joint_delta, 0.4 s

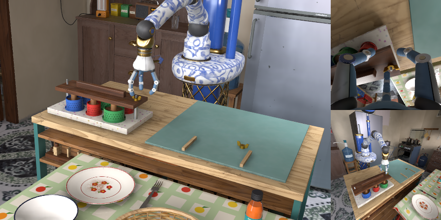R joints -13 51 -23 71 20 61 -51, 639 -4 141, 1 0 -100, 78 62 1, 70, tips 0 -36 147, 32 18 147, -46 31 147. Torso joints 567. Base. Camera 2032 748 698, -84 -39 -38, -44 90 6

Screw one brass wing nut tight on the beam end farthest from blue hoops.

R481483499516494509520478t500500500i500500500m525473495 B500500500
